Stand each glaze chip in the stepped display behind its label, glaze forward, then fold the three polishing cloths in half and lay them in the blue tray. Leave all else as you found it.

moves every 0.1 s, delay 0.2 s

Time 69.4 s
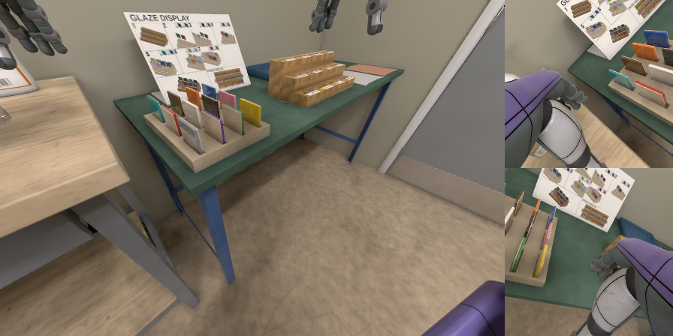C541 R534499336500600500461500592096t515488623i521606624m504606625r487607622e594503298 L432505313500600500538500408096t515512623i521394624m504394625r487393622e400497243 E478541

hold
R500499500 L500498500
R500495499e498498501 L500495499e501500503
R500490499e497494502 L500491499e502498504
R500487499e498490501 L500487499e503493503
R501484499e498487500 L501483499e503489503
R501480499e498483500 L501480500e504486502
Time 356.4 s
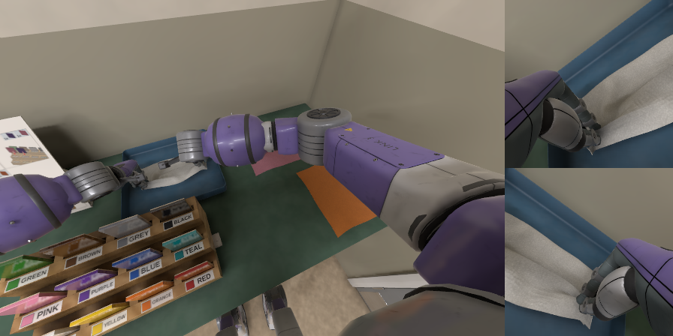C555 R450621344498600503461496592000t513541624i522547624m503551626r487547622e534558312 L406624324498600503539504408000t516460625i522447627m505449626r487453622e383547239 E485555

hold
hold
hold
R499496503 L498496504
R497492507 L497492507
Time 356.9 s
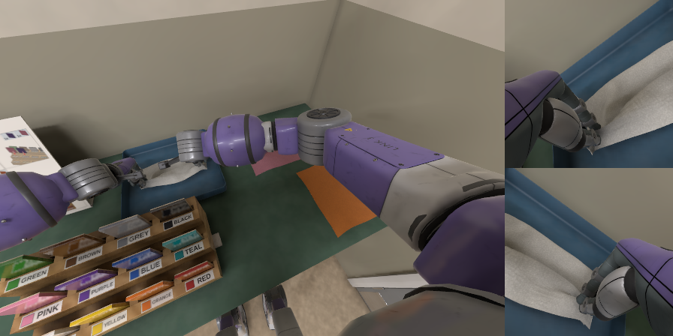C555 R450621344498600503461496592000t513541624i522547624m503551626r487547622e534558312 L406622324498600503539504408000t516460625i522447627m505449626r487453622e382546238 E485555

R496491508 L496491508
R496492508 L496492508
R496492509 L497492509
R496492510 L496492509
R496493510 L496493510
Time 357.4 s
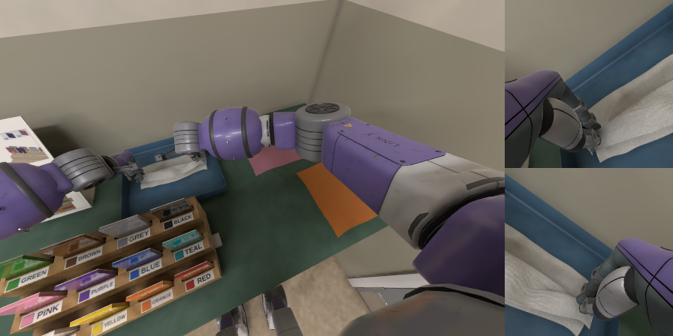C555 R448617347498600503461496592000t513541624i521547624m503551626r487547622e533555313 L405618328498600503539504408000t516460625i522447627m505449626r487453622e382545240 E485555

R496494510 L496494510
R495495510 L495495510
R495495510 L495495511
R495496511 L495496511
R495497511 L495497511e502496508
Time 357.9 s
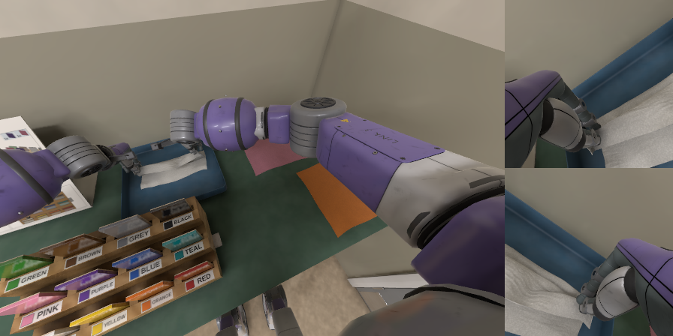C555 R445614353498600503461497592000t513541624i522547624m503551626r487547622e530553313 L402614333498600503539504408000t516460625i522447627m505449626r487453622e383544242 E485555

R495497512 L495497511
R495497512 L495498511
R495498511 L495499511
R495500511 L495499512
R495501511 L495500512
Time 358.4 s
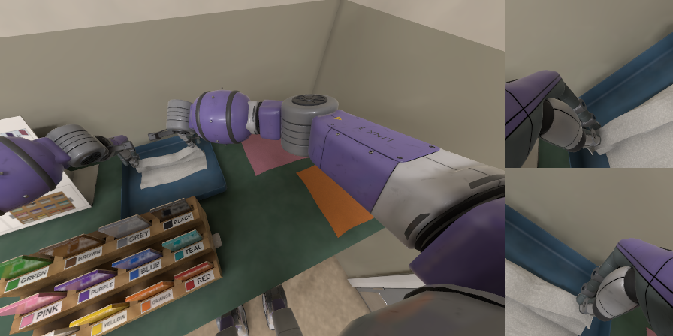C555 R443612359498600503461497592000t513541624i522547624m503551626r487547622e525551312 L399613339498600503539503408000t516460625i522447627m505449626r487453622e384543247 E485555

R495501511 L495500511
R495500512 L495500511
R495500510 L496501510
R497500506 L497501506
hold
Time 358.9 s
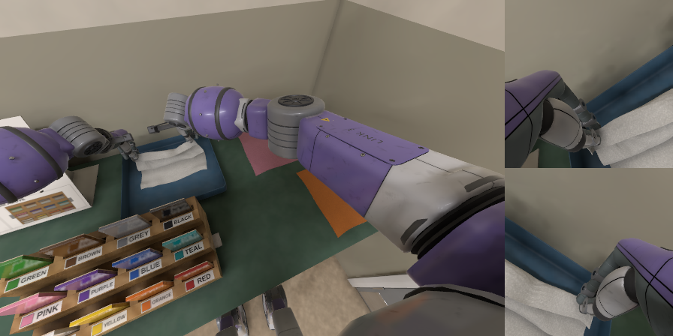C555 R440612365498600503461497592000t513541624i522547624m503551626r487547622e518550310 L397613346498600503539503408000t516460625i522447627m505449626r487453622e387543251 E485555

R500500500
Rm501495498
R500500500 L500500500
R500496502 L499497501
R500493504 L498493503
R500491505 L498490504
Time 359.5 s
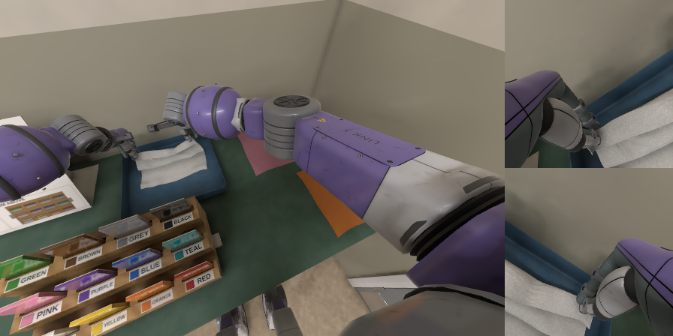C555 R439612366498600503461497592000t513541624i522547624m504551626r487547622e517550309 L396613347498600503539504408000t516460625i522447626m505449626r487453622e387543253 E485555

R499491504 L499490504
R499491504 L498491504
R499491505 L497491504
R499491505 L497491505
R499491505 L498491504
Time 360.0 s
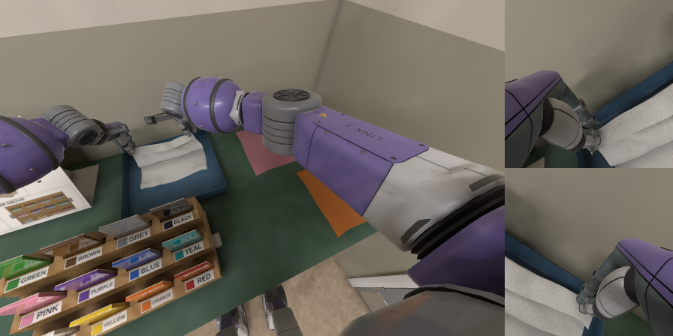C555 R439607369498600503461496592000t513541624i522547624m504551626r487547622e516547310 L395608349498600503539504408000t516460625i522447626m505449626r487453622e387542253 E485555

R500491505 L498491504
R500491504 L498491504e501493503
R500495502 L499495502
hold
R500501500 L500501500
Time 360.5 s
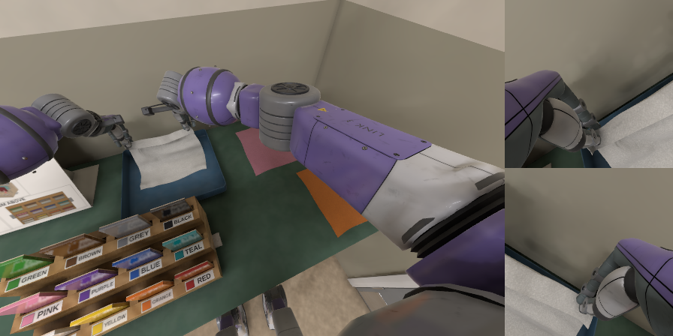C555 R439603372498600503461496592000t513541624i522547624m504551626r487547622e514545310 L394603351498600503539504408000t516460625i522447627m505449626r487453622e388540255 E485555

hold
hold
R498504503 L499503503
R497508505 L497507505
R497510506 L497509506
R497510507 L497509506
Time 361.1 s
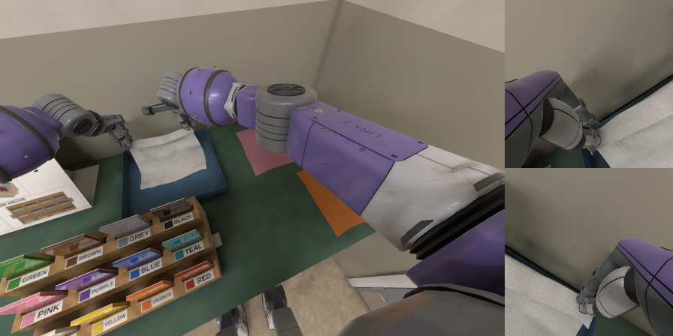C555 R438604373498600503461496592000t513541624i522547624m504551626r487547622e513544309 L393604352498600503539504408000t516460625i522447627m505449626r487453622e388540256 E485555

R497510506 L498510506
R498509505e479502486 L498510505
R499510503 L498510503
R500512500e479501484 L499510501
R501511498e493504493 L501510500
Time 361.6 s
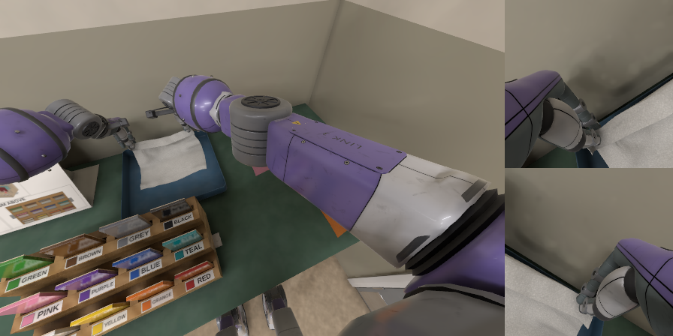C555 R437609376498600503461497592000t513541624i522547624m504551626r487547622e503545303 L392609355498600503539504408000t516460625i522447627m505449626r487453622e391542259 E485555

R502512497e508508504 L501512498
R502510497e516508510 L502511497
R503509494e518507512 L502509495
R503506492e522505513 L502507493
R504505490 L504505491
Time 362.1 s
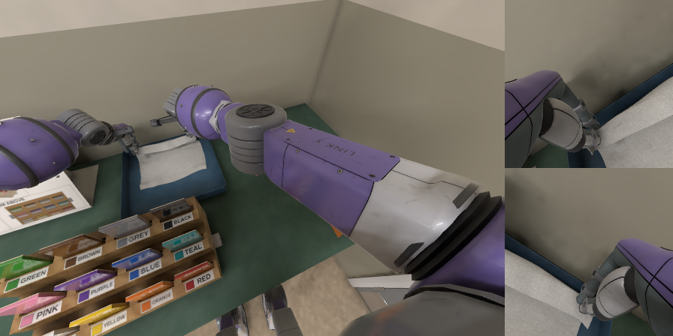C555 R438615374498600503461496592000t513541624i522547624m504551626r487547622e502548301 L393615354498600503539504408000t516460625i522447627m505449626r487453622e392545259 E485555

R505505489 L505505490
R505504490 L504503491
R505504490 L504504491
R505504490 L504505490
R504503490 L504504490
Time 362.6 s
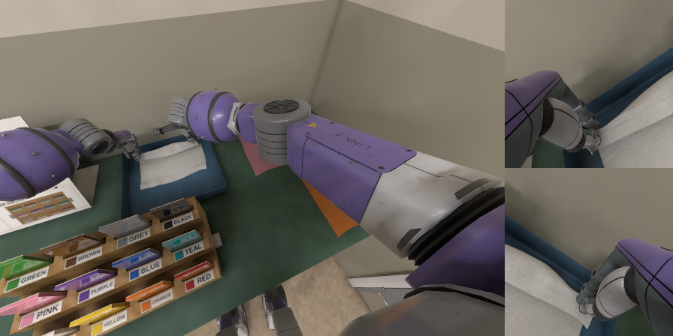C555 R440618369498600503461496592000t513541624i522547624m504551626r487547622e513550307 L395618349498600503539504408000t516460625i522447627m505449626r487453622e390546255 E485555

R504503489 L504503490
R505503489 L504502490e496497494
R506502490 L505502490
R505502489 L505502490
R504503489 L504503490
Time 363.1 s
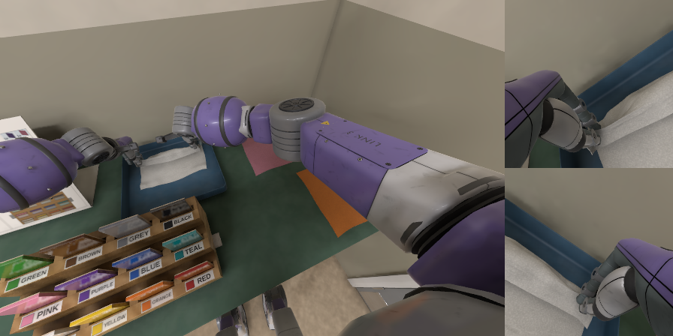C555 R443619363498600503461496592000t513541624i522547624m504551626r487547622e520552310 L397619344498600503539504408000t516460625i522447627m505449626r487453622e388546252 E485555

R504502490 L504503490
R505502490 L505503490
R505502490 L505502490
R505502489 L504502490
R504502489 L504502490
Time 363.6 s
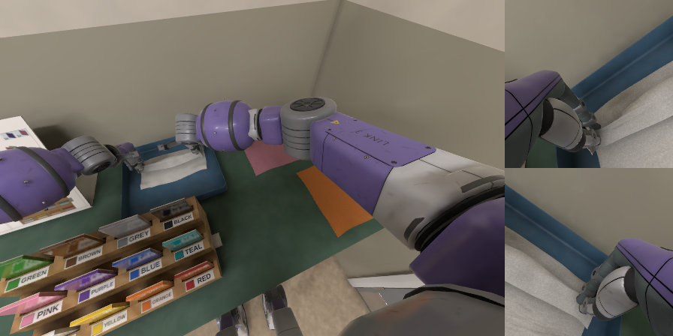C555 R445621357498600503461496592000t513541624i522547624m504551626r487547622e526553312 L400621338498600503539504408000t516460625i522447627m505449626r487453622e386547248 E485555

R504502491 L504502491
R503501495 L503502494
R501501498 L501501498
hold
R500500500
